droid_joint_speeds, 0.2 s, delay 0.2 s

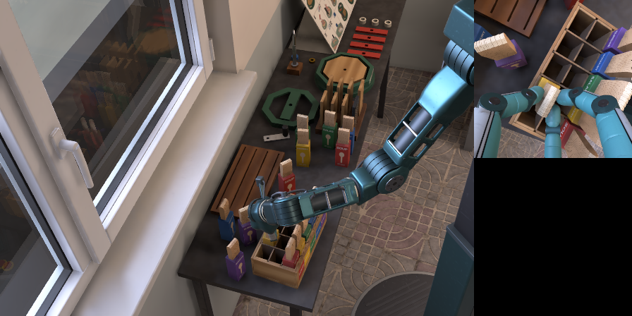R joints -88 30 67 -45 -79 -140, 220 457 160, 30 -24 -92, -74 -67 -7, 14, tips 0 -20 153, 11 7 151, -11 6 151. Torso joints 795. Base. Camera -703 859 1527, 64 -23 -73, -42 -90 -9

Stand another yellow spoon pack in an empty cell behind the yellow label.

[0.00, 0.00, 0.00, 0.00, 0.00, 0.00, 0.86, 0.000, -0.013, -0.002, 0.014, 0.007, 0.001, -0.008, 0.006, 0.001, 0.000, 0.000, 0.000, 0.00]
